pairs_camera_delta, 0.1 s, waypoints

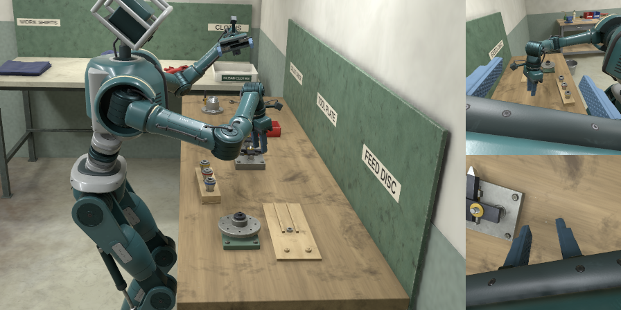R 94 -29 1845, 13 86 50, 56 35 -75, 35. L 11 -399 2003, 6 43 -90, -97 24 5, 110. Base. Camera 758, 4 -93 -36

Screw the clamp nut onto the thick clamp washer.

R: position x=+19 y=+39 z=-89 rotation rx=-1.0 ry=+3.5 rz=+3.4 | L: position x=+0 y=+0 z=+0 | base forward=+0 left=+0 turn_left=+0.0
